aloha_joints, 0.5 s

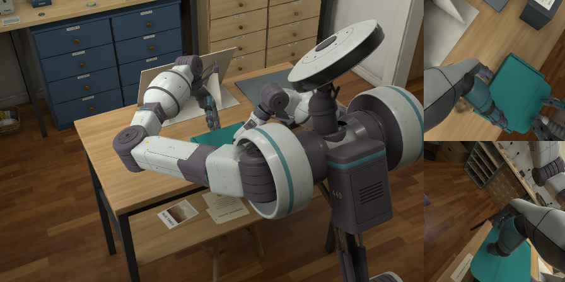R joints 67 36 -52 132 69 -79 -29, 478 31 945, 21 4 -98, -21 98 0, 52, tips 20 22 153, 30 94 155, 6 95 154. L joints 95 30 -70 85 91 -101 29, 664 57 965, -75 14 -64, -53 45 72, 119, tips 21 14 152, 30 -130 153, 6 -130 154. Torso joints 463. Base. Camera -710 718 2101, 71 -34 -62, -45 -89 -2
[1.662, 0.515, -1.216, 1.488, 1.587, -1.763, 0.509, 1.00, 0.021, 0.014, 0.152, 0.030, -0.130, 0.153, 0.006, -0.130, 0.154, 1.165, 0.627, -0.904, 2.305, 1.212, -1.379, -0.499, 0.44, 0.020, 0.022, 0.153, 0.030, 0.094, 0.155, 0.006, 0.095, 0.154, 0.463, 0.000, 0.000, 0.000]

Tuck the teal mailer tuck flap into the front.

[1.662, 0.514, -1.216, 1.486, 1.588, -1.764, 0.507, 1.00, 0.022, 0.014, 0.152, 0.030, -0.130, 0.154, 0.006, -0.129, 0.155, 1.089, 0.643, -0.944, 2.262, 1.143, -1.306, -0.572, 0.44, 0.022, 0.021, 0.154, 0.030, 0.094, 0.155, 0.005, 0.094, 0.154, 0.463, 0.000, 0.000, 0.000]
